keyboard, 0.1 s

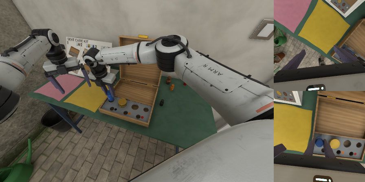R -165 452 411, 5 99 12, 95 -1 -32, 35. L -341 388 400, 0 100 0, 91 0 41, 128. Base. Head -24 46. Camera 537, 0 72 69, 100 0 0

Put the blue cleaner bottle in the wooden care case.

R> x6
